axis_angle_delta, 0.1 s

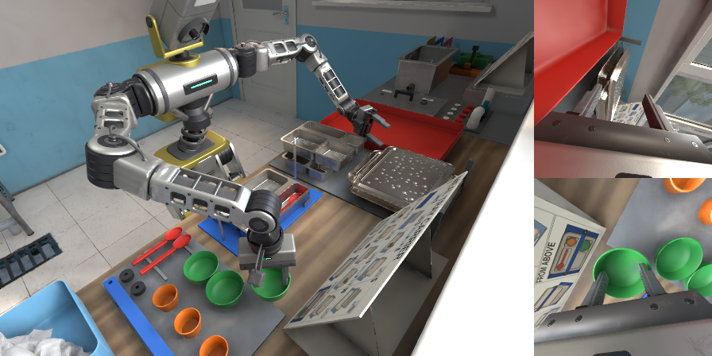R 565 -212 885, 0 0 -100, -69 -72 0, 54. L 475 484 903, 94 -31 -16, 15 -5 99, 72. Base. Camera 842 -453 1448, -58 54 -61, 72 69 -7

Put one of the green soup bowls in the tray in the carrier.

right position: -3.1 4.1 0.8; rotation: 1.00 -0.03 0.06 0.1; gripper: 5.7
left position: 0.0 0.0 0.0
base: 0.0 0.0 0.0
